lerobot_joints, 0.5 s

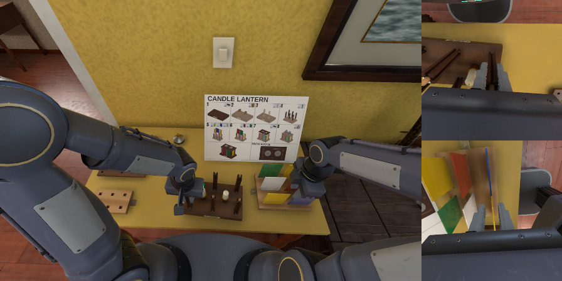R joints 7 4 1 130 -27 48 -77, 308 -265 954, 0 0 -100, -100 0 0, 22. L joints -39 24 -11 134 -23 35 45, 281 93 911, -1 0 -100, 7 100 0, 16. Torso joints 520. Base. Camera 47 3 1528, 62 3 -78, 5 -100 0
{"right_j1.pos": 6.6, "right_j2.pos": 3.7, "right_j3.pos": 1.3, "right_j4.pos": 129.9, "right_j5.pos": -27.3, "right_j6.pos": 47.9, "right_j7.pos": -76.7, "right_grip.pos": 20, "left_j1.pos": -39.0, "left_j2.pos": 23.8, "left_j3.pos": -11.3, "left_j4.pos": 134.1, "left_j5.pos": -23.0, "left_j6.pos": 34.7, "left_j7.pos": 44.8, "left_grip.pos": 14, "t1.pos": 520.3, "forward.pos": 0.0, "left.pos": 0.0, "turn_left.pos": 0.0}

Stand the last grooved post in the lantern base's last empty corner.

{"right_j1.pos": 5.4, "right_j2.pos": 3.1, "right_j3.pos": 2.3, "right_j4.pos": 129.9, "right_j5.pos": -26.9, "right_j6.pos": 49.2, "right_j7.pos": -75.2, "right_grip.pos": 20, "left_j1.pos": -39.3, "left_j2.pos": 25.1, "left_j3.pos": -12.0, "left_j4.pos": 134.6, "left_j5.pos": -24.0, "left_j6.pos": 32.7, "left_j7.pos": 45.8, "left_grip.pos": 27, "t1.pos": 520.2, "forward.pos": 0.1, "left.pos": 0.0, "turn_left.pos": 0.0}
